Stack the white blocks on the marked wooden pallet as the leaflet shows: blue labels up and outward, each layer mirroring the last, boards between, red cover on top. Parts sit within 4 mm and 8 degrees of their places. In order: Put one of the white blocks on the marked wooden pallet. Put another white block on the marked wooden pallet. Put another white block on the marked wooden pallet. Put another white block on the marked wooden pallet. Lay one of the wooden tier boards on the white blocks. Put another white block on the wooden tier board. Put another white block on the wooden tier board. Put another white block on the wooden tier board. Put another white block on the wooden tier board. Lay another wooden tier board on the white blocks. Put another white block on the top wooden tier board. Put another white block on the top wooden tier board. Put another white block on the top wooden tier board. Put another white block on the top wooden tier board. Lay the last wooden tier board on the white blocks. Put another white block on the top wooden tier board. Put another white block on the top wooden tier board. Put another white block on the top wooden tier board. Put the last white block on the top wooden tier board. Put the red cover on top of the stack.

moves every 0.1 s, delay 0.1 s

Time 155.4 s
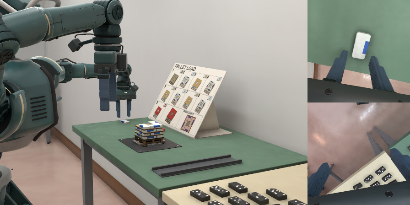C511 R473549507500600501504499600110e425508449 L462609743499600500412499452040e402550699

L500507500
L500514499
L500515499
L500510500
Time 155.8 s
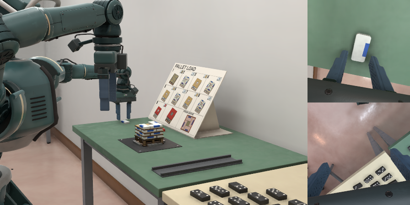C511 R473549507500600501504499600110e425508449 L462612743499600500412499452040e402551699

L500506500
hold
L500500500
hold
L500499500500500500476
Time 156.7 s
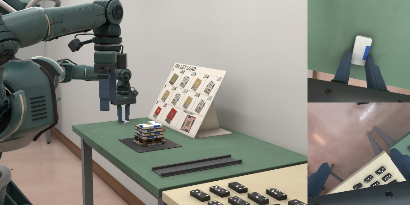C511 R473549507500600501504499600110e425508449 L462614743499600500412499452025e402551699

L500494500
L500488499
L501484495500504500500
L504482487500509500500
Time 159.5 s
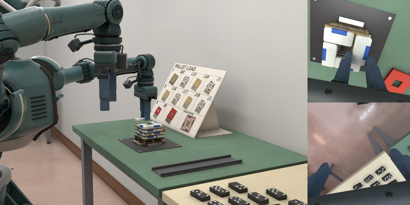C511 R473549507500600501504499600110e425508449 L490594660499600500454500589025e426551696

L502510499
L502507499
L501505499
L501503499
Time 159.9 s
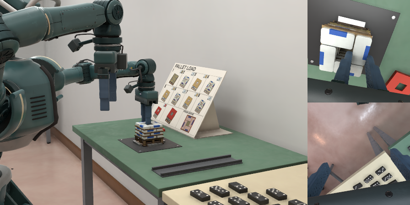C511 R473549507500600501504499600110e425508449 L491597660499600500455500589025e426551695

hold
hold
hold
L500500500
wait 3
L500501500500500500515
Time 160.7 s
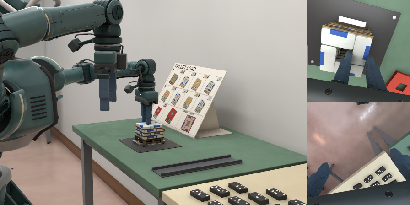C511 R473549507500600501504499600110e425508449 L491597659499600500455500589025e426551695

hold
hold
hold
L500497500
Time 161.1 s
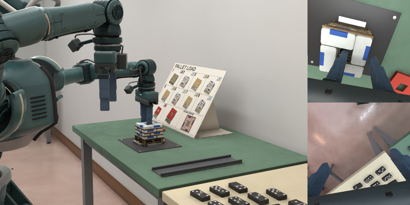C511 R473549507500600501504499600110e425508449 L491598659499600500455500589040e426552695

L500493500
L501489502500498500500
L501487506500493500500
L502490515500485500500
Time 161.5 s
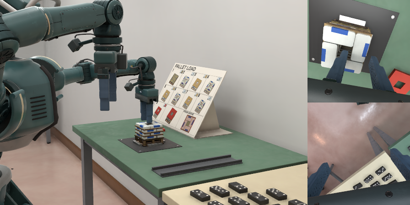C511 R473549507500600501504499600110e425508449 L491594660499600500453500588040e426551695

L504496531500473500500
L506501545500463500500
L506504552500458500500
L507506554500458500500
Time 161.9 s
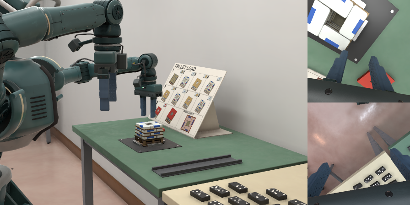C511 R473549507500600501504499600110e425508449 L493593674499600499421499562040e423551696

L507508554500458500500
L507510553501458500500
L506511550501459500500
L506511542501463500500
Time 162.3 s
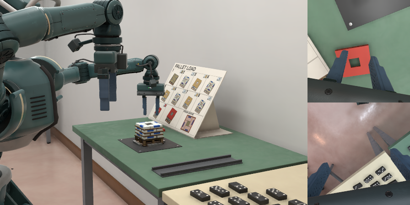C511 R473549507500600501504499600110e425508449 L495597696499600499400499505040e421551697

L504508527501475499500
L502504514501486500500
L501502506
L501501501500499500500
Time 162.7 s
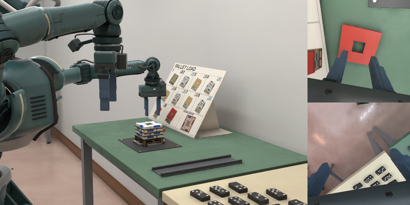C511 R473549507500600501504499600110e425508449 L496599707499600499404499472040e423552696

hold
hold
hold
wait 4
L499503500500500500540
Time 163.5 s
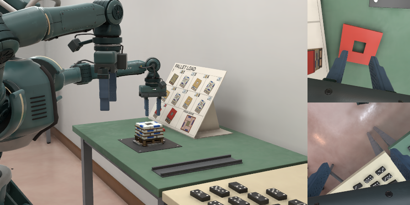C511 R473549507500600501504499600110e425508449 L496600707499600500404499472040e423552696

L499507500500500500540
L499511500500500500540
L499512500500500500540
L499513501500500500538
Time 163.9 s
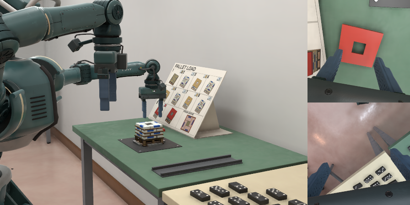C511 R473549507500600501504499600110e425508449 L496602707499600500404499472063e423552696

L500514501
L500514500
L500513500
L500512500
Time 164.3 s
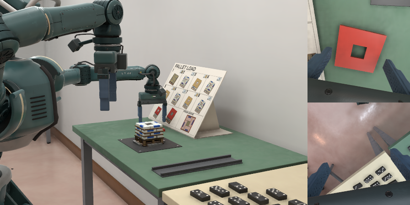C511 R473549507500600501504499600110e425508449 L496609707499600500404499472101e422554696

L500513500
L500512500
L501510500
hold
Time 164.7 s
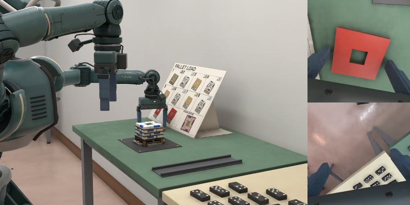C511 R473549507500600501504499600110e425508449 L496613707499600500404499472101e422554696

hold
L500500500
hold
L500500500500500500477
hold
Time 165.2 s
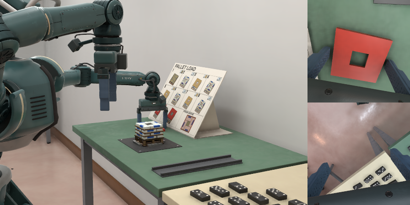C511 R473549507500600501504499600110e425508449 L496614707499600500404499472101e423555696

hold
hold
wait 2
L500499500
L500494500
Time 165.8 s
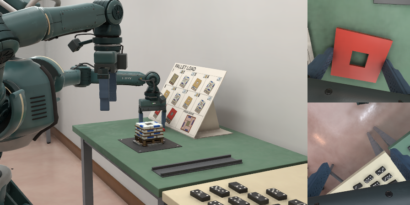C511 R473549507500600501504499600110e425508449 L496614707499600500404499472087e423555696

L500488499
L499482496500499500500
L499477490500498500500
L499469476500497500500
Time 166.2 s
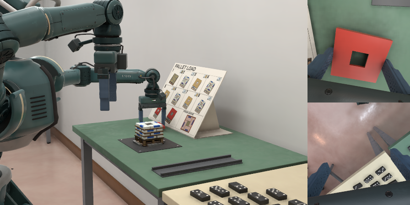C511 R473549507500600501504499600110e425508449 L496610706499600499404499472087e422554696

L498462462500495500500
Re500500500 L496461451500495500500e501491500
L496464444500494500500
L496473437500494500500
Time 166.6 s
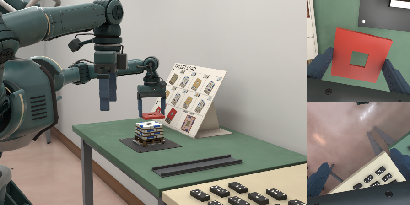C511 R473549507500600501504499600110e425508449 L495596692499600500406499466087e421551697

L496484433499494501500
L496498434499495501500
L496509441499495500500
L497511459499496500500
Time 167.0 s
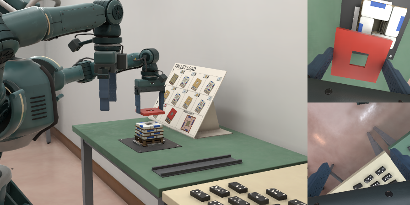C511 R473549507500600501504499600110e425508450 L494588666499600500409500458087e428550695

L498508477
L499504490
L500502496
hold
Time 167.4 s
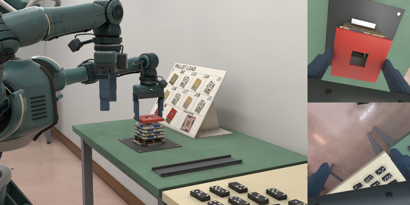C511 R473549507500600501504499600110e425508449 L493592654499600500411499455087e431551693

hold
hold
L500505500
L501509500
L501509500
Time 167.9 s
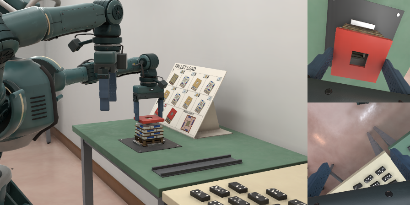C511 R473549507500600501504499600110e425508449 L493592653499600500411499455087e432551693

L500506500
L500505500
L500505501
L500504501
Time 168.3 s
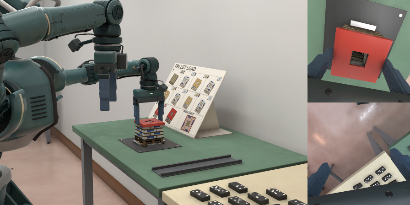C511 R473549507500600501504499600110e425508449 L493596653499600500411499455087e431552693

L500504500
hold
hold
hold
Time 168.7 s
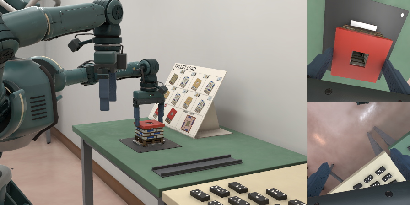C511 R473549507500600501504499600110e425508449 L493597654499600500411499455087e431552693

L500501500500500500514
hold
hold
hold
L500496500
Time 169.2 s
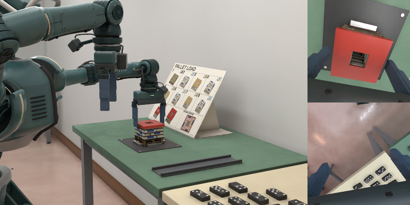C511 R473549507500600501504499600110e425508449 L493597654499600500411499455101e431553693

L500491500
L500483500
Re500500500 L501474499e504491498
L502467496
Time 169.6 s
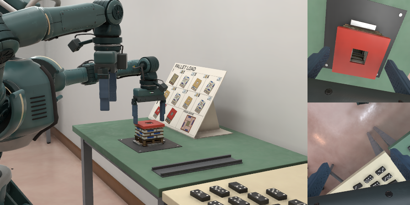C511 R473549507500600501504499600110e425508449 L493593654499600500411499455101e432552693

L503464493
L504465491
L505469489
L505477489
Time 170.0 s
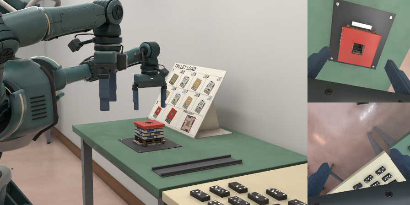C511 R473549507500600501504499600110e425508449 L495579651499600500411499455101e436548691

L504486491e509490494
L503493494
hold
hold
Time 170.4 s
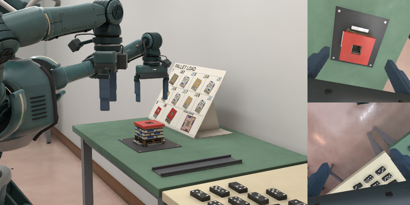C511 R473549507500600501504499600110e425508449 L496572647499600500411499455101e440544689

hold
hold
hold
hold
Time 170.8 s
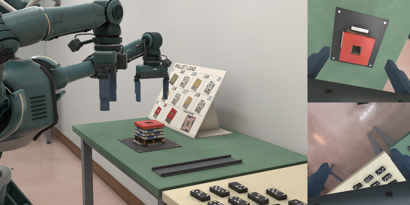C511 R473549507500600501504499600110e425508449 L496572647499600500411499455101e440544688

hold
hold
hold
hold
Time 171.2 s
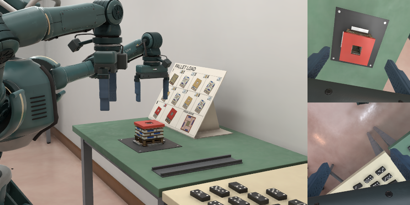C511 R473549507500600501504499600110e425508449 L496572647499600500411499455101e440544688

done
